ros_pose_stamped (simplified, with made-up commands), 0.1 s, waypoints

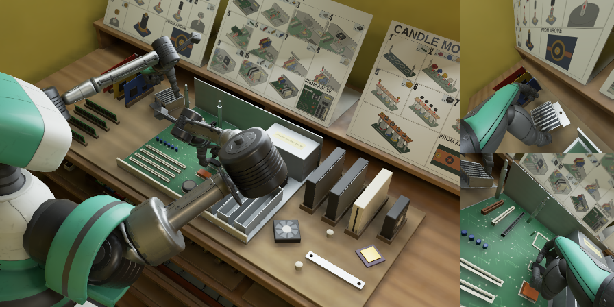R 550 -139 39, 0 0 -100, 98 -17 0, 4, tips 17 33 107, 18 58 108, 6 45 62, -10 43 56, -22 42 50. L 726 110 82, 19 -9 -98, -41 -91 0, 79, tips 15 0 124, 24 -94 125, 6 -94 125, -10 -40 66, -22 -39 59. Base. Camera -352 -671 1026, 65 35 -68, 47 -88 0
right_pose: {position: {x: 0.5496, y: -0.1390, z: 0.0392}, orientation: {x: -0.766, y: -0.643, z: 0.002, w: 0.000}}
right_gripper: {position: 0.0038}
right_thumb: {thumb_x: 0.0173, thumb_y: 0.0326, thumb_z: 0.1072}
right_index: {index_x: 0.0183, index_y: 0.0579, index_z: 0.1084}
right_middle: {middle_x: 0.0064, middle_y: 0.0449, middle_z: 0.0623}
right_ring: {ring_x: -0.0101, ring_y: 0.0434, ring_z: 0.0557}
right_little: {little_x: -0.0219, little_y: 0.0421, little_z: 0.0505}
left_pose: {position: {x: 0.7260, y: 0.1105, z: 0.0821}, orientation: {x: 0.972, y: -0.211, z: 0.103, w: 0.024}}
left_gripper: {position: 0.0791}
left_thumb: {thumb_x: 0.0146, thumb_y: 0.0001, thumb_z: 0.1240}
left_index: {index_x: 0.0235, index_y: -0.0939, index_z: 0.1252}
left_middle: {middle_x: 0.0063, middle_y: -0.0940, middle_z: 0.1251}
left_ring: {ring_x: -0.0099, ring_y: -0.0402, ring_z: 0.0662}
left_little: {little_x: -0.0215, little_y: -0.0390, little_z: 0.0593}
base: {forward: 0.0000, left: 0.0000, turn_left: 0.000}

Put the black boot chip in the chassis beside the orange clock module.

right_pose: {position: {x: 0.5497, y: -0.1389, z: 0.0389}, orientation: {x: -0.766, y: -0.643, z: 0.002, w: 0.000}}
right_gripper: {position: 0.0000}
right_thumb: {thumb_x: 0.0185, thumb_y: 0.0420, thumb_z: 0.1019}
right_index: {index_x: 0.0204, index_y: 0.0471, index_z: 0.1023}
right_middle: {middle_x: 0.0064, middle_y: 0.0449, middle_z: 0.0622}
right_ring: {ring_x: -0.0102, ring_y: 0.0436, ring_z: 0.0555}
right_little: {little_x: -0.0209, little_y: 0.0412, little_z: 0.0514}
left_pose: {position: {x: 0.7257, y: 0.1104, z: 0.0829}, orientation: {x: 0.972, y: -0.212, z: 0.101, w: 0.024}}
left_gripper: {position: 0.0790}
left_thumb: {thumb_x: 0.0146, thumb_y: 0.0003, thumb_z: 0.1239}
left_index: {index_x: 0.0234, index_y: -0.0933, index_z: 0.1251}
left_middle: {middle_x: 0.0062, middle_y: -0.0938, middle_z: 0.1251}
left_ring: {ring_x: -0.0099, ring_y: -0.0404, ring_z: 0.0662}
left_little: {little_x: -0.0213, little_y: -0.0389, little_z: 0.0593}
base: {forward: -0.0001, left: -0.0001, turn_left: 0.000}
